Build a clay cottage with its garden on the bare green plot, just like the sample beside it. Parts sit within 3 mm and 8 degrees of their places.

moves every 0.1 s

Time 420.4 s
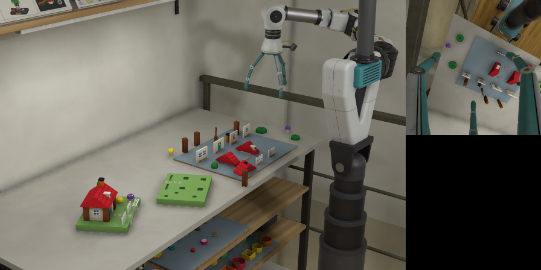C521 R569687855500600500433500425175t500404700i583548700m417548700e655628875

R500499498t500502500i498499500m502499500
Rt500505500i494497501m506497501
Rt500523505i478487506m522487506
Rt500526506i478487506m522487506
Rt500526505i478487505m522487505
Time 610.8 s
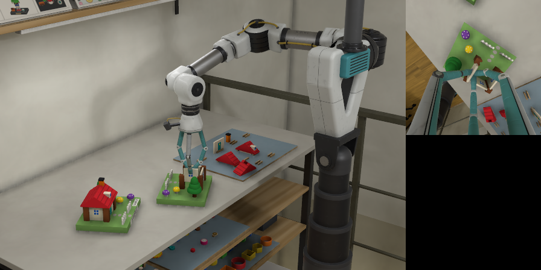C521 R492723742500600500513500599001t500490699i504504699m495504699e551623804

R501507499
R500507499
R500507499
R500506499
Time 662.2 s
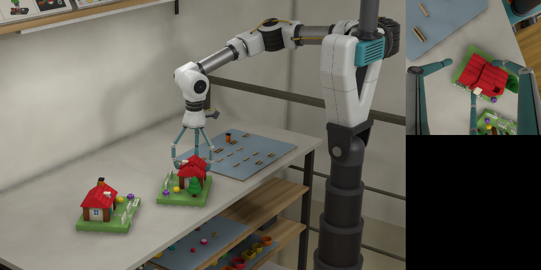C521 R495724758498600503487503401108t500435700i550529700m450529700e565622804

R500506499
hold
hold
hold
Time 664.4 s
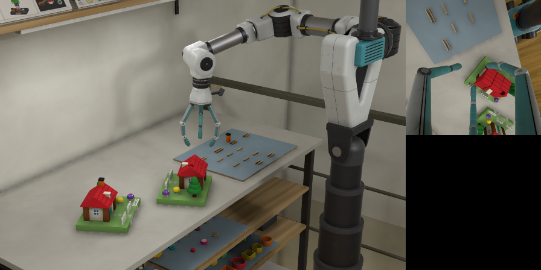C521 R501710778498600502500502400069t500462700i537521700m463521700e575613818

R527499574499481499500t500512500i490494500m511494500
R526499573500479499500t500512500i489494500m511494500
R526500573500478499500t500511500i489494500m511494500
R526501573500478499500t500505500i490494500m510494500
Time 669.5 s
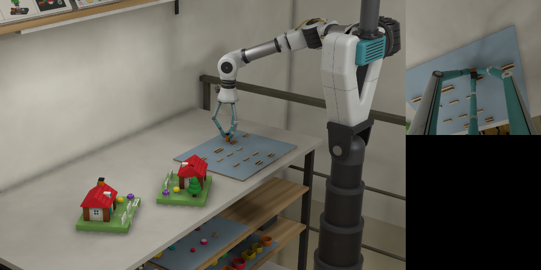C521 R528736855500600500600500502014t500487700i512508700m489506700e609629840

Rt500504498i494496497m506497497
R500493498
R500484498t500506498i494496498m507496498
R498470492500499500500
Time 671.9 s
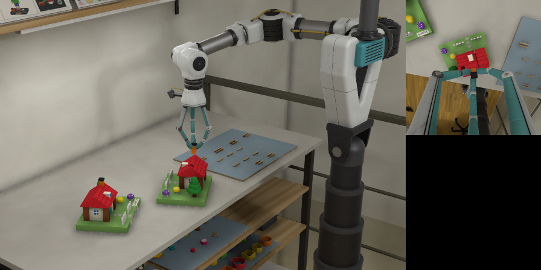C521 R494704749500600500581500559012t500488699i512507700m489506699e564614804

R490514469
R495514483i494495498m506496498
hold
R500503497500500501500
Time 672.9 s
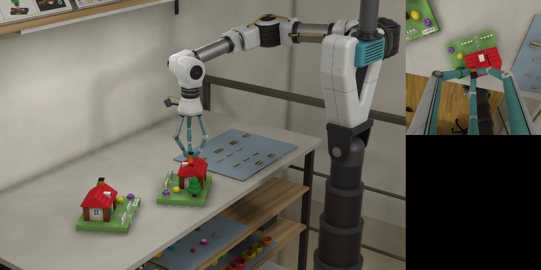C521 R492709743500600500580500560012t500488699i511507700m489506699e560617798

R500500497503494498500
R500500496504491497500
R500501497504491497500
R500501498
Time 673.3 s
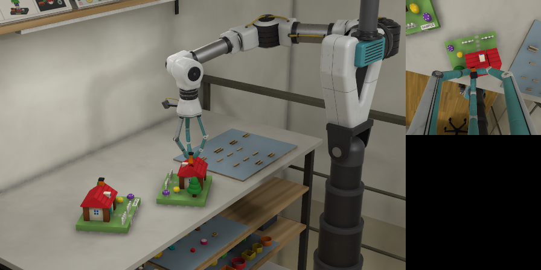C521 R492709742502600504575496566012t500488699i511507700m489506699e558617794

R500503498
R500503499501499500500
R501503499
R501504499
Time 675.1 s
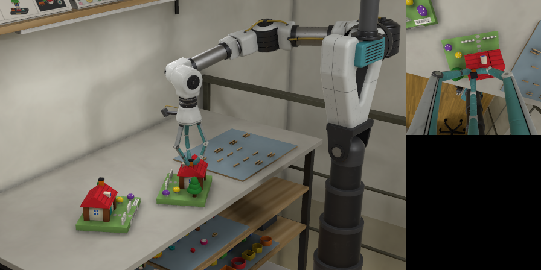C521 R492715742503600505573494568014t500487700i512507700m489506700e558620792

Rt500498500i502501500m498501500
Rt500497500i502501500m498501500
Rt500494500i505503500m494503500
Rt500489500i509505500m490506500
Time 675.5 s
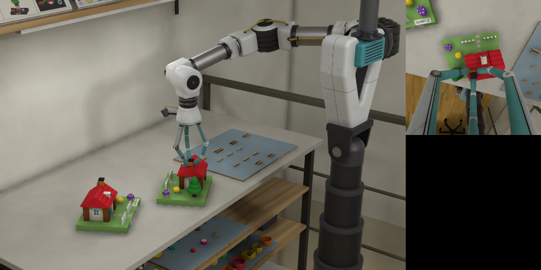C521 R492715742503600505573494568021t500483700i515509700m486508700e558620792

Rt500487500i512506500m488507500
hold
hold
hold
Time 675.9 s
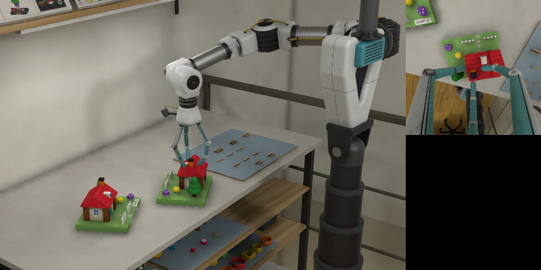C521 R492715742503600505573494568047t500470700i526515700m474515700e558620792

R501497499
R501488499
R502477499
R504461499
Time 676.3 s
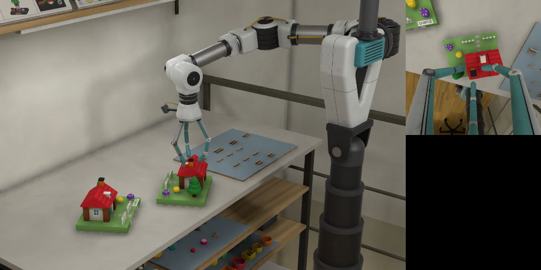C521 R492711742503600505573494568048t500470700i527515700m474515700e558618793

R508450499
R517441500
R527442501
R536454501
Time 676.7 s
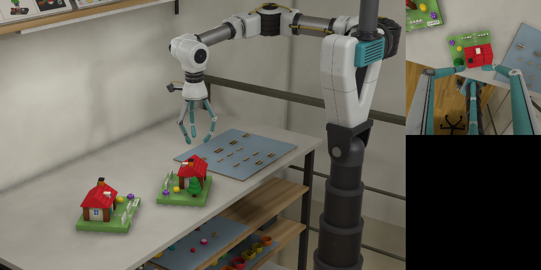C521 R498692743502600505573495568048t500470700i527515700m474515700e560607798

R539471501
R534490501
R524501500
R513505499
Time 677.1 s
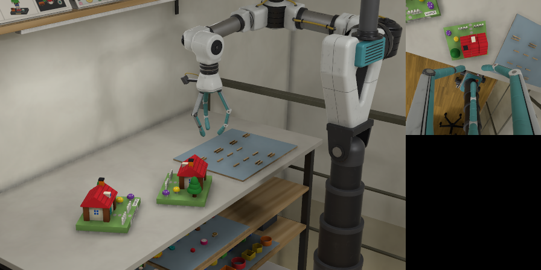C521 R508688743502600505573495568048t500470700i527515700m474515700e565602805

hold
hold
hold
hold
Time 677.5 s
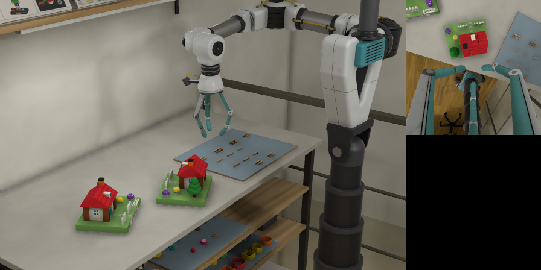C521 R510689743503600505573494568048t500470700i527515700m474515700e566603806

hold
hold
R500500499
hold
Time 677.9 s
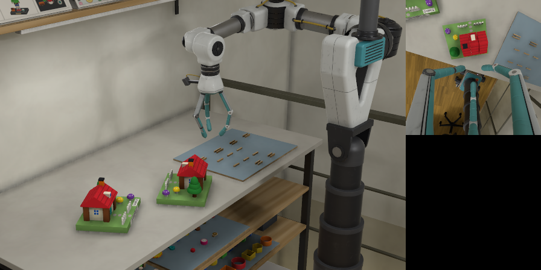C521 R510689743503600505573494568048t500470700i527515700m474515700e566603805

hold
hold
hold
hold
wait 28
done
